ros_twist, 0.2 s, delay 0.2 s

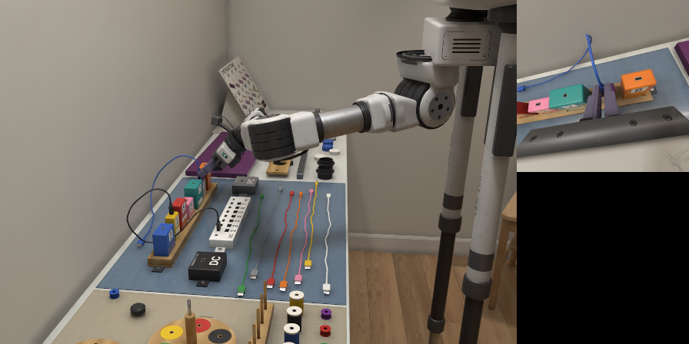R 806 -183 853, 74 1 -68, 0 -100 -1, 7. Base. Camera 422 1215 1381, 15 -93 -34, -99 -15 -2

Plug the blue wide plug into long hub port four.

twist: {linear: {x: 0.000, y: 0.000, z: -0.003}, angular: {x: 0.00, y: 0.00, z: 0.00}}
gripper: {position: 0.022}
cmd_vel: {linear: {x: 0.000, y: 0.000}, angular: {z: 0.00}}
